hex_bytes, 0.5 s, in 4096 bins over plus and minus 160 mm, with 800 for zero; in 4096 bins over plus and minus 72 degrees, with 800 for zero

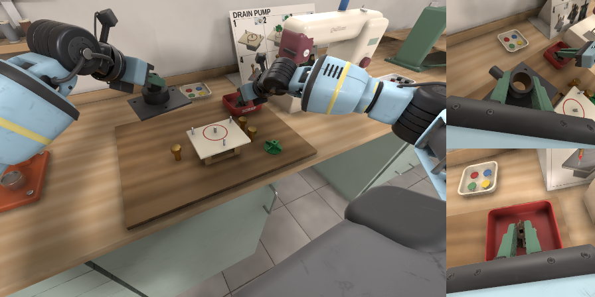R 71 356 617, -37 67 65, 87 1 49, 15. L -180 224 476, 30 60 74, 92 1 -39, 35. Base. Head -29 45. Camera 1304, 0 70 71, 100 0 0

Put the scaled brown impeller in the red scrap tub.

7FF7FC7FF8068007F9B0B800800800800800800C3A800800800800800
